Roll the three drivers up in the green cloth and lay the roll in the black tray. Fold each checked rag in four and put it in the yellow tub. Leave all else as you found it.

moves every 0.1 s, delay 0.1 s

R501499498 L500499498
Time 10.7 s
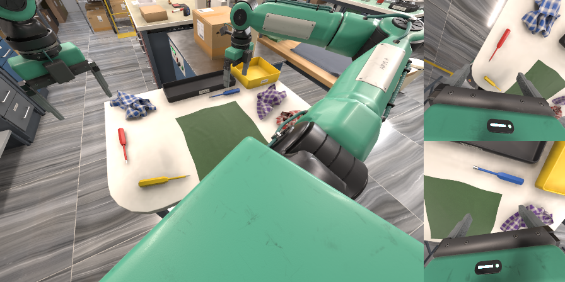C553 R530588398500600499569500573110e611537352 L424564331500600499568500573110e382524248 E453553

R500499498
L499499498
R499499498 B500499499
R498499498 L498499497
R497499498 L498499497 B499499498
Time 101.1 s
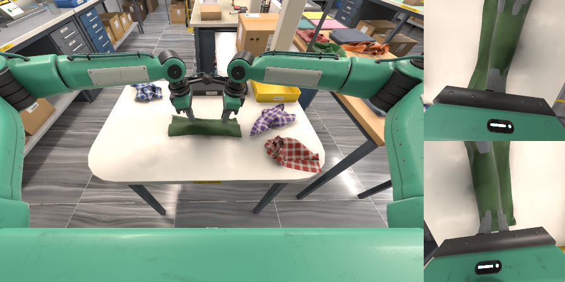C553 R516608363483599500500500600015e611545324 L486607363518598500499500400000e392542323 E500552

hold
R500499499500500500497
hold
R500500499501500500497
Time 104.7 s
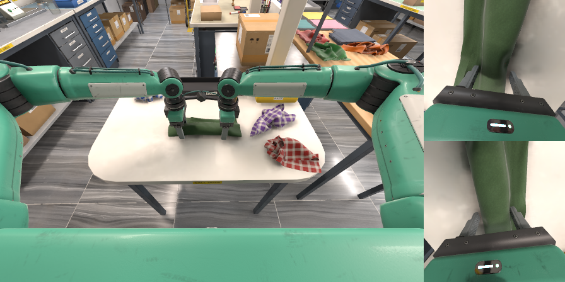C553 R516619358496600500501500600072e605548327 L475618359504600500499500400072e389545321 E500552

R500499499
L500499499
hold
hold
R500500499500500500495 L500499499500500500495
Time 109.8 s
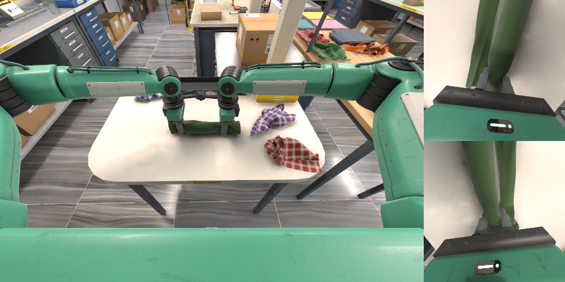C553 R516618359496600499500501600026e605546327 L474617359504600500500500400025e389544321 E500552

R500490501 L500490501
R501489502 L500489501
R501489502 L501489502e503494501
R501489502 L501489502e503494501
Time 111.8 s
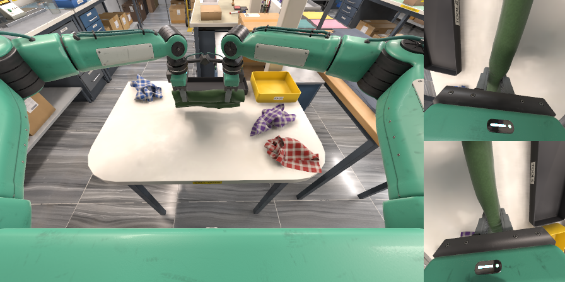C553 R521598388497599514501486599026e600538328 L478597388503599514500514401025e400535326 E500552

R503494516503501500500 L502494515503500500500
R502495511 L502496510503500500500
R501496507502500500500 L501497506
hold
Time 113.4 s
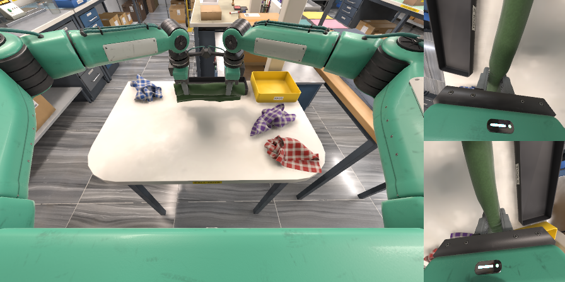C553 R522596394497598517501483598026e598537328 L479595395503598518501518402025e404535327 E500552

R501501514503500500500 L501502513503501500500
R502502518504501500500 L502503517503501500500
R503503520504501500500 L502503520503500500500e514504506
R503504522504501500500 L502503522503500500500e515504506
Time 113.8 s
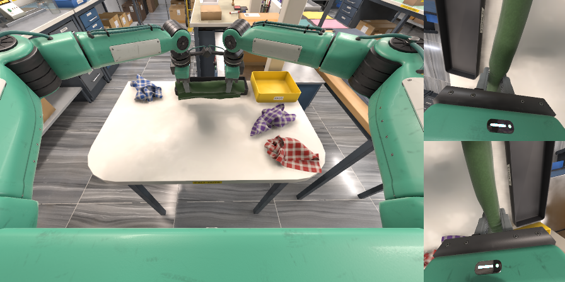C553 R522597402497598522501478598026e596538329 L480597402504598522500522402025e408537329 E500552

R503504524504501501500 L502504523504500500500e516506507
R502504524504501501500 L502505523504500500500
R502504522503501500500 L502505522503500500500
R501504520503501500500 L501505520502500500500
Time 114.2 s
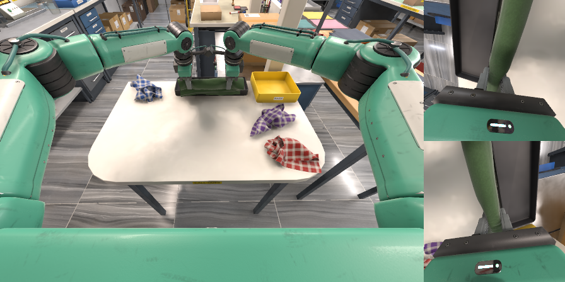C553 R523600412497597526501474597026e591541331 L481600413504596526501526403025e413540331 E500552

R501504518 L500504517
R500504515 L500504515
R500505514 L500505513
R500506513 L500507512
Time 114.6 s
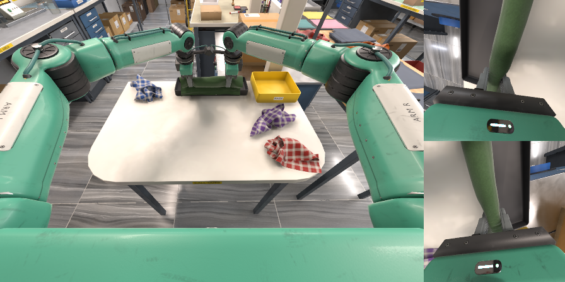C553 R524603419497596527501473596026e586544333 L481602420504596527501527404025e419543333 E500552

R500507512 L500507511
R500506511 L500507510
R500506511 L500507510
R500507510 L500507509
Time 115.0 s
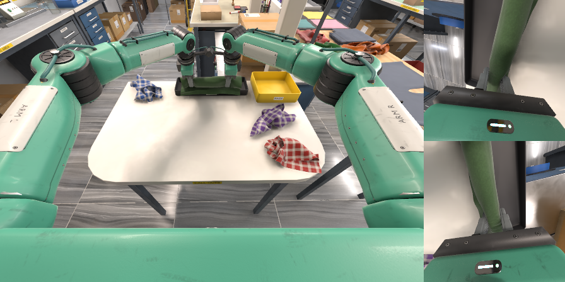C553 R524606425497596527501473596026e581548334 L482606425504596527501527404025e424546334 E500552

R500507509 L500507509
R501506509 L500507508
R501506509 L500507508
R500507508 L499507507
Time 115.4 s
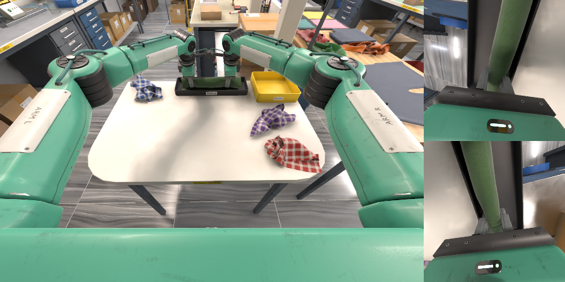C553 R524610429497596527501473596026e575551334 L482609429504596527501527404025e429549335 E500552

R500507507 L499507506
R500506506 L499507505
R500505506 L500506505
R500505505 L500505505
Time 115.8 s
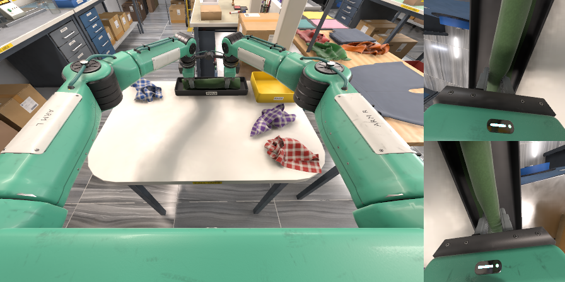C553 R524613432497596527501473596026e570553335 L481613433504596527501527404025e434552336 E500552

R500505505 L500505504
R500505504 L500505503
R500504503 L500504503
R501502503 L500503502
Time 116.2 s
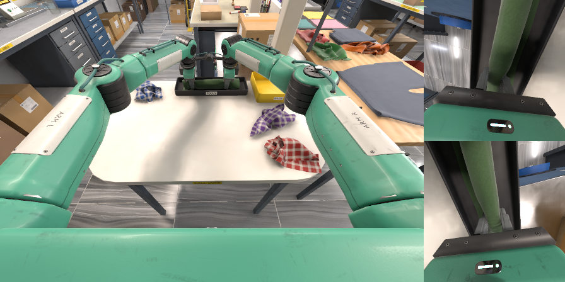C553 R524616435497596527501473596026e565556335 L482615435504596527501527404025e439555336 E500552

R500501501 L500501500
R500500499
hold
L501499498
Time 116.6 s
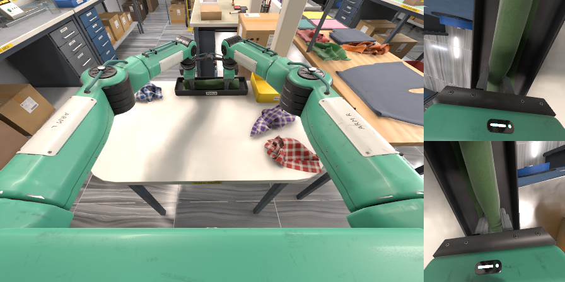C553 R524617436497596527501473596026e563556335 L482616436504596527501527404025e440555336 E500552

hold
hold
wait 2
L500498497
R500498497501501500510 L500498496500501501507
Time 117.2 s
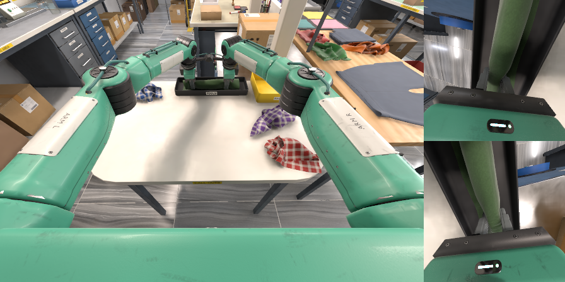C553 R524617436497596527501473596026e563556335 L482616436504596527501527404025e441555336 E500552

R500498496
R501498496500500500505 L499498497501500500510
R501498496 L499498497501500500509
R500498496500500500514 L499499497500500500511
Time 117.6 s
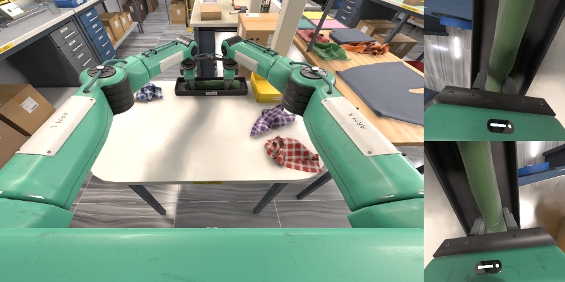C553 R524616435497596527501473596041e565556335 L482616436503596528500528404034e439555336 E500552

R500498496
L500499497
hold
hold
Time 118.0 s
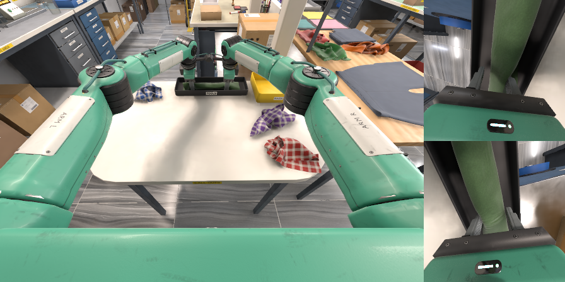C553 R524616435497596527502473596055e566556335 L482615436503596527500527404046e439555336 E500552

hold
hold
hold
R500499497
hold
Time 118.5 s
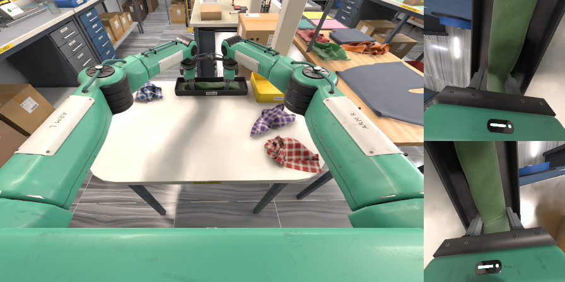C553 R524616435497596527501473596055e566556335 L482615436503596527500527404046e439555336 E500552

hold
hold
R500497497 L500498498
R500495497 L500496497
R501492497 L500492497
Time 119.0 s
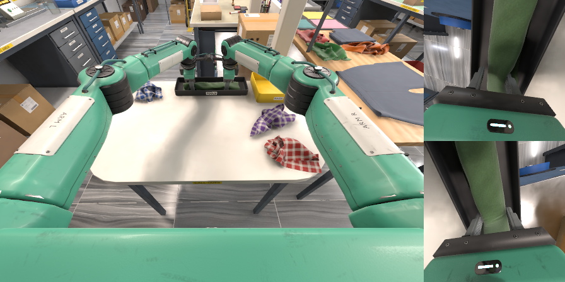C553 R524616434497596527501473596055e567555335 L482615435503596527500527404046e438555336 E500552

R500489496e498493500 L499489496500500500503
R500487495 L500487495
R500485494 L500486495
R500485494 L500485495e501491499
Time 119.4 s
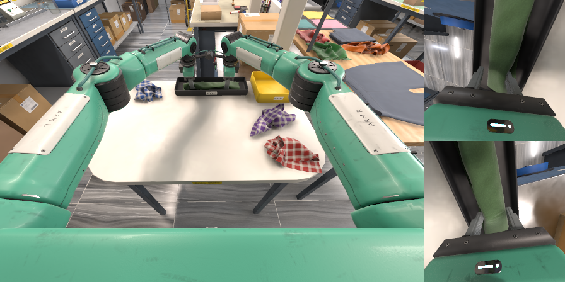C553 R524611433497596528502472596055e569551335 L482611434503596527500527404049e436552336 E500552

R501484495 L500484495e500489499
R501485494 L500484494
R501486494 L499487493
R502488493 L499488493
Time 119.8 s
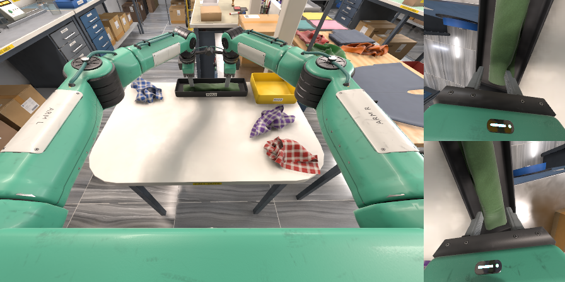C553 R524607432497596528502472596055e572549335 L481607433503596527500527404049e433549336 E500552

R505486492 L497486493
R509485490499500500500 L493484490
R512485489499500499497 L491484488499500501500
R514485488499500499500 L489485488
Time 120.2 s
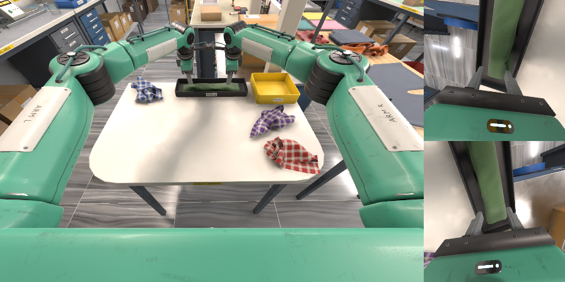C553 R526602429497596527501473596055e579545334 L479601430503596527500527404049e427545335 E500552

R515486488498500499500 L489485488498500502500
R516488489498500499500 L488486489e492490496
R514489490499500498500 L490489489499500501500
R510491492 L492491492499500501500
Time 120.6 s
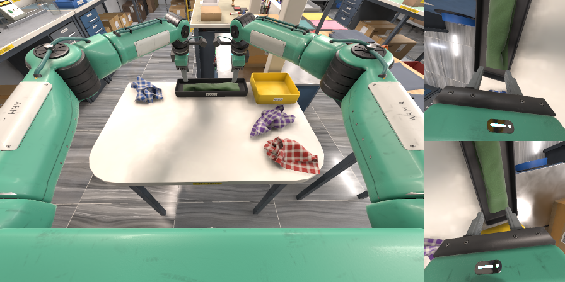C553 R533595424499597525501475597052e586541332 L474594425501597525500525403049e421539333 E500552

R506493495 L495492494
R503498497499500500500
hold
R500499499
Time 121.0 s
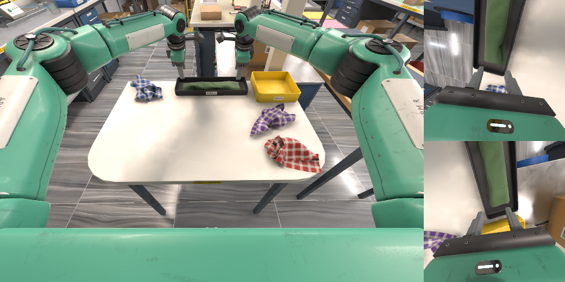C553 R535593423500597524501476597052e588540332 L473592424500597524499524403049e419538332 E500552

hold
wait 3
L499499498
hold
R500498499
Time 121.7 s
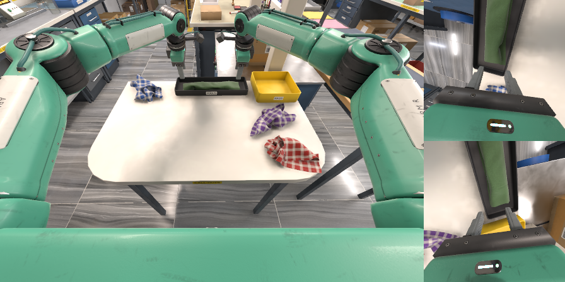C553 R535593423500597524501476597052e588540332 L473592424500597524499524403049e419538332 E500552

L500499499
R500499499
R501499498500500500497 L502499497500499500500
R504499496 L504499494
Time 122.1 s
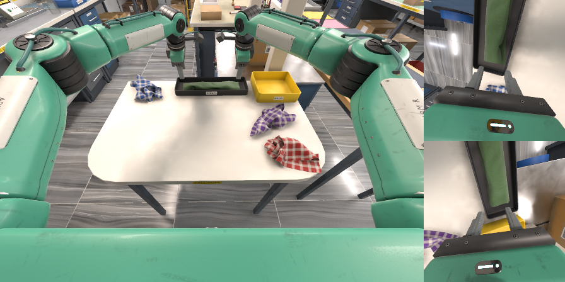C553 R535592423500597524501476597051e588540332 L473592424500597524499524403049e419538332 E500552

R509498492499500500500e507499498 L507499489499498500500
R514498489498499500500e512497496 L511499483498496499500
R519498486498499500497 L516499478498494499500
R523498482497499500500 L520499473498493499500
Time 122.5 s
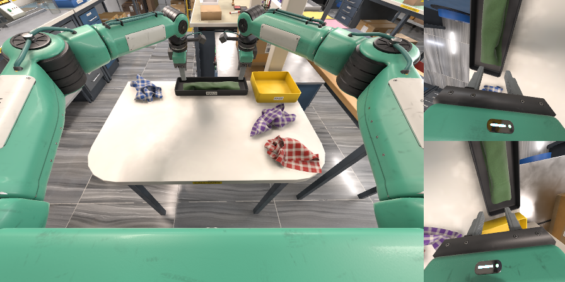C553 R539592420500597522500478597046e595538330 L476592418500597522504522403049e418537332 E500552

R526498480496499500500 L524499469497492498500
R527498478496499500500 L526499466497491498500
R528498478496499500500 L528500464496490498500e507495501
R529498477496499499500 L530500463496490498500
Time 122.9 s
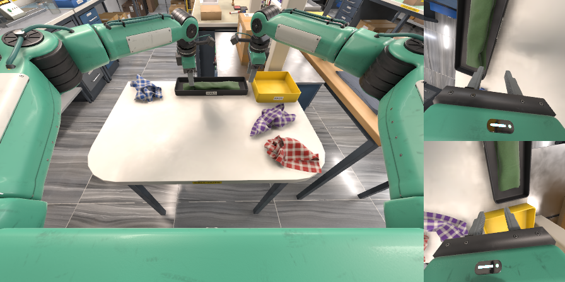C553 R550592412500598518499482598046e607538325 L486592405499598519517519403049e418534331 E500552

R529498477496498499496e524498488 L531500462496489498500
R526498477496498500500 L531500462496489498500
R524498479496499500500 L530499464496490498500
R521499480496499500500 L530500466496490498500e514497502
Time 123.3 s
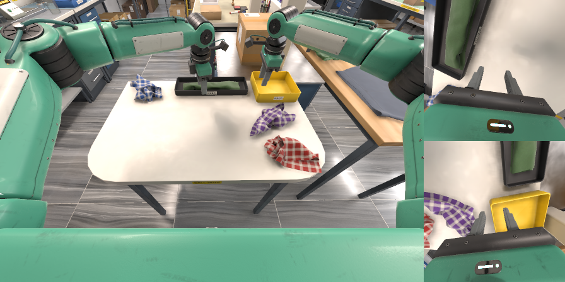C553 R562591403500599512496488599042e618538319 L499593390499599513533513406049e421533332 E500552

R517499482496499500500 L529500469496491498500
R515500482497499499500 L527500472496491498500
R513502482497499499500 L525501475497492498500
R513504482497499500500 L525502478498492499500
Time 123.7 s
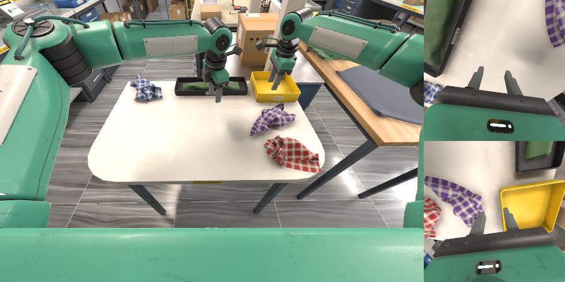C553 R570592395500600507495493600042e625538314 L511593377500600507545507411049e427532333 E500552

R513505482497499500500 L526504479498492499500
R513506482497499500500 L528506480498492499500e524502503
R511505483497499500500 L529508480498491499500
R509505485497499500500e507500494 L529508480499491500500
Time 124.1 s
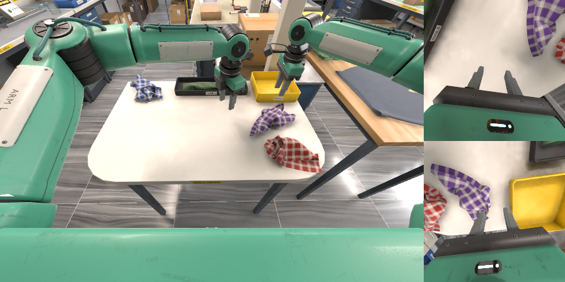C553 R576594388500600503493497600042e631540309 L523595368500600505556504417049e436532334 E500552

R506504488 L528509480498492500500
R504502492499499500500 L528510481498492499500
R502501495 L527510483499492499500
L525510484499493499500e525506500
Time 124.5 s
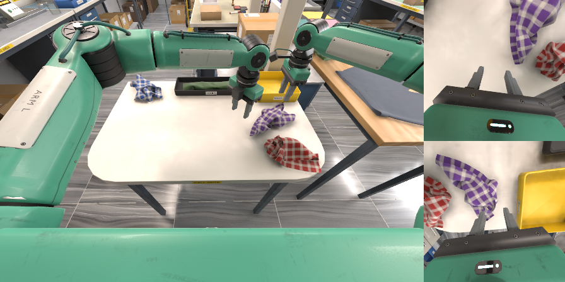C553 R578596384500600500492500600042e634540307 L535600360499600502566502425049e447535334 E500552

L521509486499494499500e520504499
L518507488499495499500
L513505491499496500500
L509504493499497500500
